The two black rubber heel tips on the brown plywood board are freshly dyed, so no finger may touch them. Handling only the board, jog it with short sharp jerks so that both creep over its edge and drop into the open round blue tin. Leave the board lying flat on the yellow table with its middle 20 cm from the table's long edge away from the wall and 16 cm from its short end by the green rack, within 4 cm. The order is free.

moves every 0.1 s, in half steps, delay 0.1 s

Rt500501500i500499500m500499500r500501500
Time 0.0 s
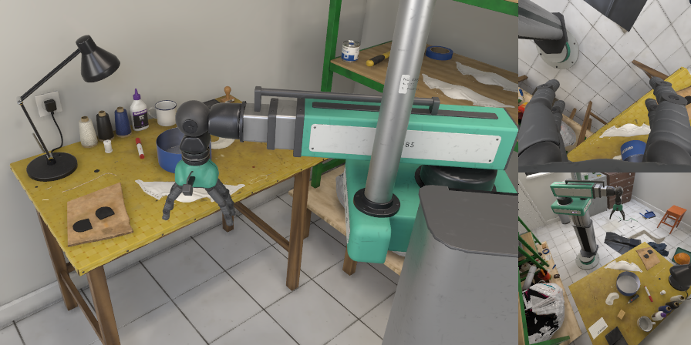C534 R470679468500600500401500511126t518426647i518574647m482574647r482426647e495617465

R492500509500498500500t500509500i500491500m500491500r500509500
R480500520501496498500t500509502i500495502m500495502r500505502
R459500542501492498500t500513504i500480505m500480505r500520505
R438500563502488501500t500501499i500497499m500497499r500503499
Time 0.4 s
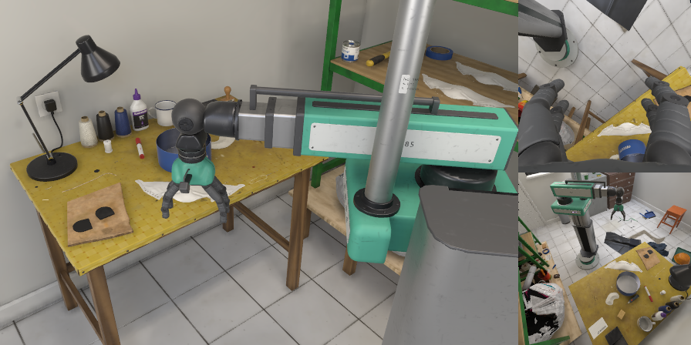C534 R465679473500600500400500507114t518436649i518566649m482566649r482434649e489617469

R424500577502484501500i500501498m500501498r500499498
R419500583503482500500i500506496m500506496r500494496
R417500585503482500500t500501499i500501498m500501498r500499498
R417500585503482500500t500508502i500489502m500489502r500511502
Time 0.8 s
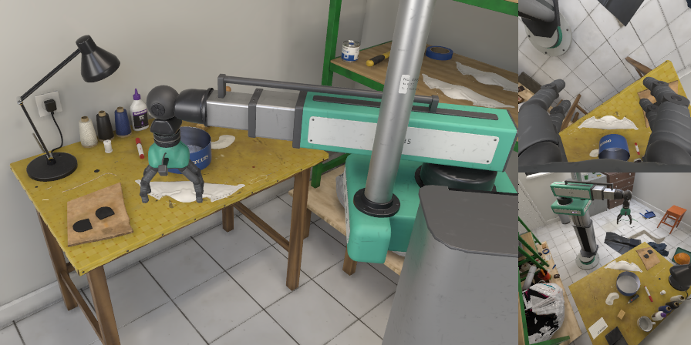C534 R450679488500600501400500496114t518435647i518565647m482565647r482435647e476617480

R417500585503482500500t500522502i500469502m500469502r500531502
R417500585503484500500t500501500i500500499m500500499r500500499
R418500587502484501500i500508498m500508498r500492498
R417500585502482501500
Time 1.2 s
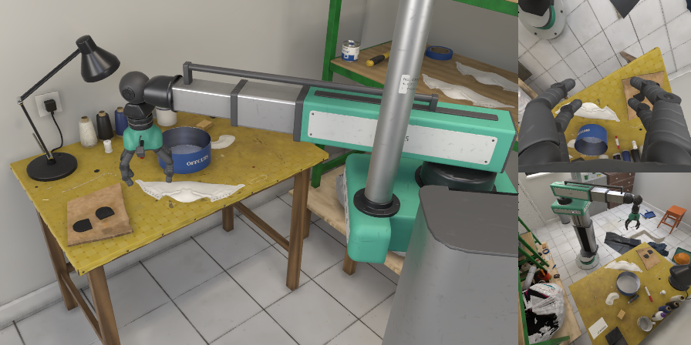C534 R431679508500600503401500483088t518446648i518549649m482549649r482451649e457617496

R417500585504482501500
R417500585504482501500
R419500586502484501500
R417500585502484501500
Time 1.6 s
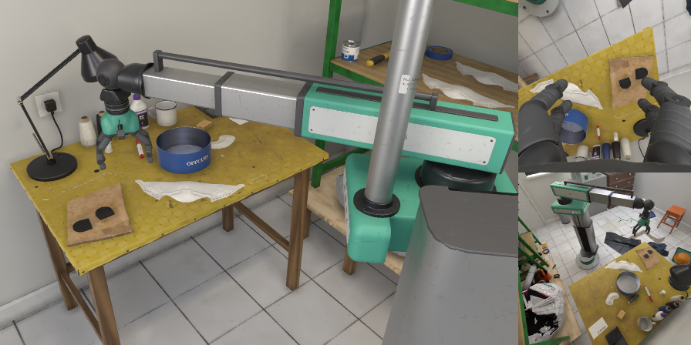C534 R410679529499600504405500468107t518439647i518562647m482562647r482438647e434617518

R417500585503482503500
R417500585503482503500
R419500586503484500500
R419500586503482500500
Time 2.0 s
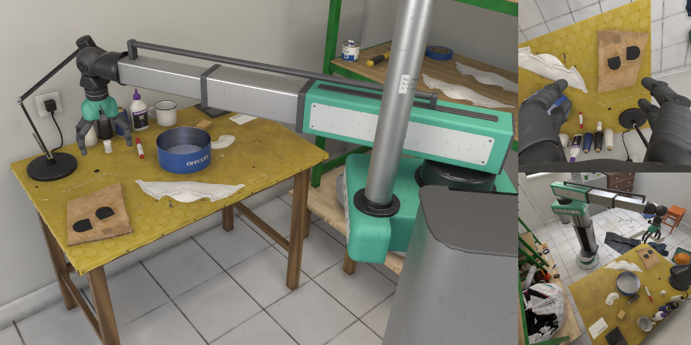C534 R394679546497600505410500457107t518438647i518562647m482562647r482438647e421617531

R417500585502482501500
R417500585502482501500
R419500583503484503500
R423500579503484503500
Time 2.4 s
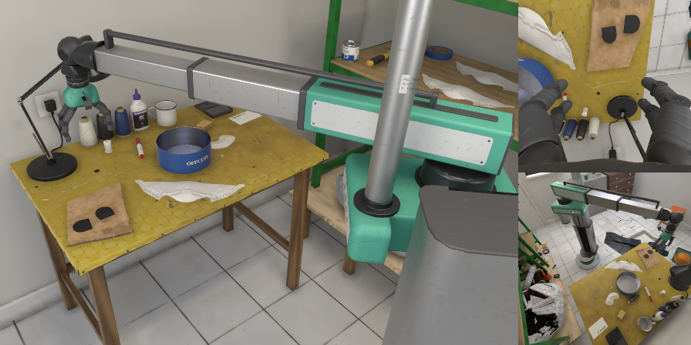C534 R375679565496600506417500445107t518438647i518562647m482562647r482438647e402617549

R440500564502486501500
R460500544502492501500
R478500523502496501500
hold
